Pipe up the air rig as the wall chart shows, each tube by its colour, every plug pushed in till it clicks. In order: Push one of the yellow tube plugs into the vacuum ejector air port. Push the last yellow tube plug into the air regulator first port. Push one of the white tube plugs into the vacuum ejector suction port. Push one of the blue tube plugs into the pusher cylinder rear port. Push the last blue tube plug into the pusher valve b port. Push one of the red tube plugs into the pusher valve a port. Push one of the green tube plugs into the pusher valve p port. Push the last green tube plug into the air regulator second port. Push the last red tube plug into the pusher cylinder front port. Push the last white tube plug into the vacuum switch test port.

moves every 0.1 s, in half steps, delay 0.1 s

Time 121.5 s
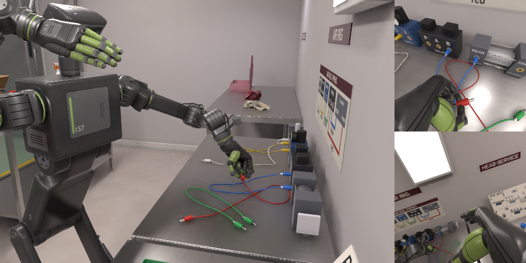C515 R442507447560556557573490433096t515488623i521606624m504606625r487607622l472604602e363535390 L538612503500584446417469453002t517466607i518443608m507455562r490457555l478458551e495578589

L541504557494454508500
L543502556494454508500
L544502557492454507500e499494508
L547506557492454507500e499494508
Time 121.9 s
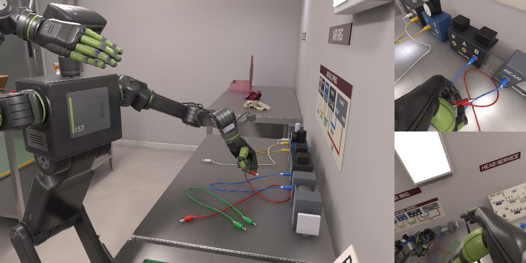C515 R442507447560556557573490433096t515488623i521606624m504606625r487607622l472604602e363535390 L548613515514582444440462429002t517466607i518443608m507455562r490457555l478458551e494578591

L552506558491452505500e500498503
L557508557493454504500
L557510551494462502500
L559510544496474501500
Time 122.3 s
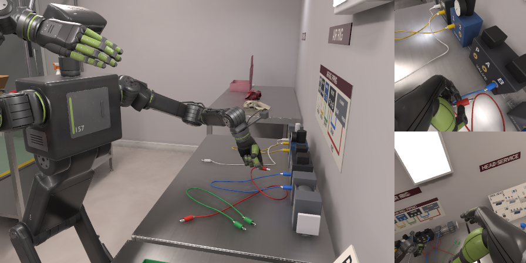C515 R442507447560556557573490433096t515488623i521606624m504606625r487607622l472604602e363535390 L560615528530579447469456416002t517466607i518443608m507455562r490457555l478458551e494577592

L556508531497488500500t501488494i502512494
L547508515
L530504504t502486492i503513492
L511500501t502483491i503515490
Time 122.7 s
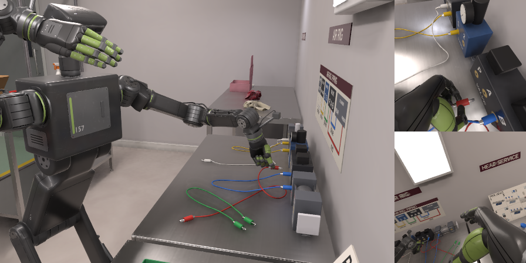C515 R442507447560556557573490433096t515488623i521606624m504606625r487607622l472604602e363535390 L572617535536578449480453414002t517466607i518443608m507455562r490457555l478458551e495577589

Lt502484491i503514491
Lt501489494i502510494
L497498500500498500500
hold
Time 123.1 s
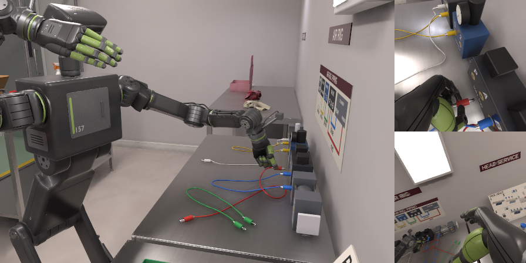C515 R442507447560556557573490433096t515488623i521606624m504606625r487607622l472604602e363535390 L574617535536578449480453414002t517466607i519443608m507455562r490457555l478458551e496577588

L497498500t502489494
L500496500
L507496499500498500500
L511496498500496500500
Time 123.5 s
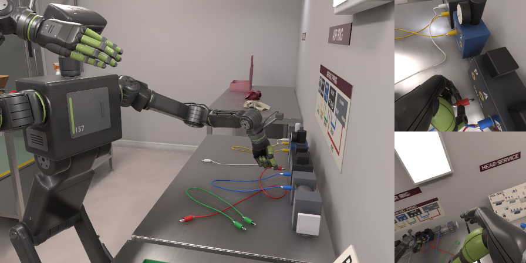C515 R442507447560556557573490433096t515488623i521606624m504606625r487607622l472604602e363535390 L574617535536578450481453414002t518466607i518443608m507455562r490457555l478458551e496578588

L511498498501494502500
L511498498
L510496497500498500500
L509496498
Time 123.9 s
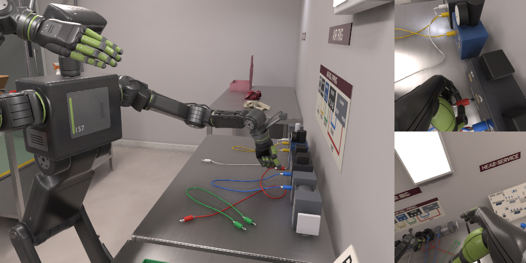C515 R442507447560556557573490433096t515488623i521606624m504606625r487607622l472604602e363535390 L577617534537579451484454413002t518466606i518443608m507455562r490457555l478458551e497577584

L507496499
L509496498
L509498495
L512498495t502487493i503512493
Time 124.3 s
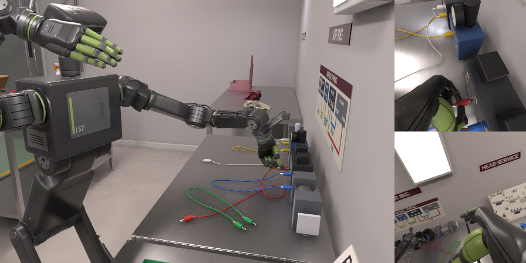C515 R442507447560556557573490433096t515488623i521606624m504606625r487607622l472604602e363535390 L579617534537579451484454413002t517466606i518443608m507455562r490457555l478458551e498577582

L513496494t502485492i503514492
L515496493t502483491i503516490
L516496491t503481489i504518488
L516496491t504479488i504520487
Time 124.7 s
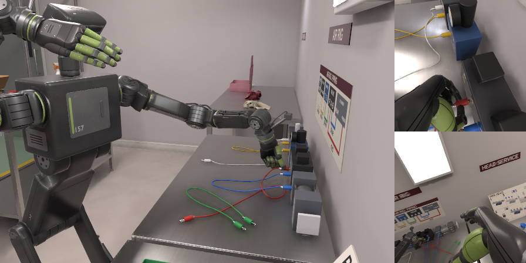C515 R441507447560556557573490433096t515488623i521606624m504606625r487607622l472604602e363535390 L581617533537579452485454413002t516466606i519443608m507455562r490457555l478458551e499577579

L518496490t505479487i504521486
L515496490
L509494489
hold
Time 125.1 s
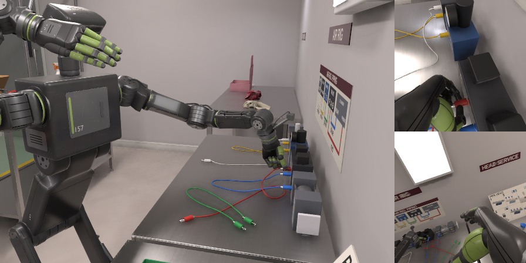C515 R441507447560556557573490433096t515488623i521606624m504606625r487607622l472604602e363535390 L582617533537579452485454413001t515465605i519443608m507455562r490457555l478458551e499576577

L511498491
L508498493
L503496497
L499496498
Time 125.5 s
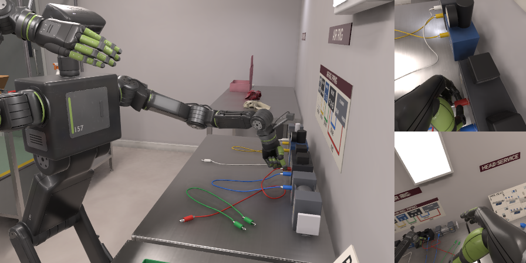C515 R441507447560556557573490433096t515488623i521606624m504606625r487607622l472604602e363535390 L582617532538579452485454413001t515465606i519443608m507455562r490457555l478458551e499576577

L496498501
L494498502
hold
Lt504480488i504519487
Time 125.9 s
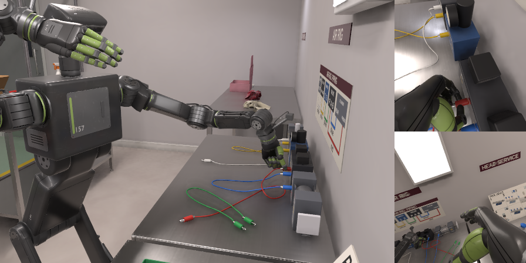C515 R442507447560556557573490433096t515488623i521606624m504606625r487607622l472604602e363535390 L582617533538579451484454413001t516465606i519443608m507455562r490457555l478458551e499577579

Lt503484491i503516490
Lt502489495i502512494m500499499l500500499
Lt503490495i502510494m499500500l501500500
L498498501t502497499i501502497m500501505r500501502l501502502
L500498500t501504500i499493499m500503508r500502506l501503505
Lt500507502i498491500m500501507r500502509l501502506
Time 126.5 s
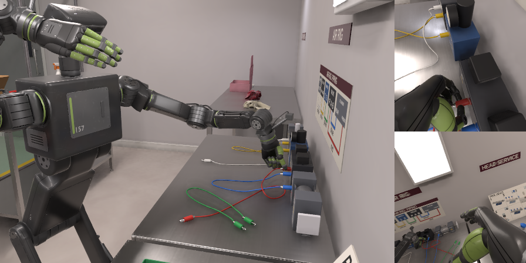C515 R442507447560556557573490433096t515488623i521606624m504606625r487607622l472604602e363535390 L582617533537579451484454413002t517466606i519442608m506456565r490458557l479459552e499577579

Lt501508502i498491500m500500506l500501505
L497496503t500504500i499496500m500500505r500501504
L493486504i500499500r500500502l500500502e501492507
L487474503t500499499m500500502l500500502e502486511
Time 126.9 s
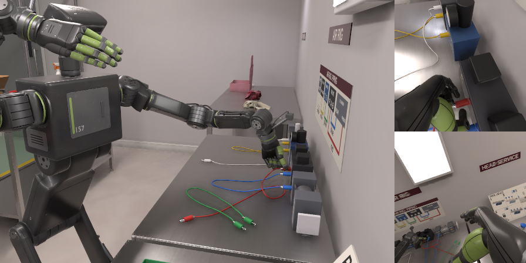C515 R442507447560556557573490433096t515488623i521606624m504606625r487607622l472604602e363535390 L582617533538579451484454413014t517474607i517433608m506457573r490460565l479461558e499577579

L475460492502502499500
L458454478504508499500
L442454457509514498500
L428460438513522497500
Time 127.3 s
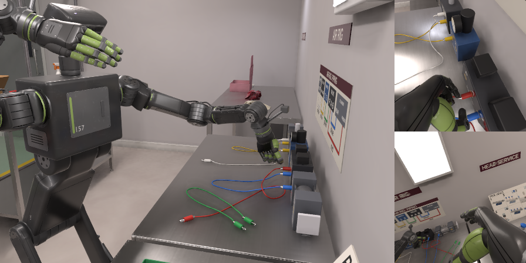C515 R442507447560556557573490433096t515488623i521606624m504606625r487607622l472604602e363535390 L575609530537579452481456413013t517473607i517433608m506457574r490459566l478461559e499574582

L421468423516526494500
L419478414518528493500
L420486410519530492500e509502455
L421492407518532490500e510502450
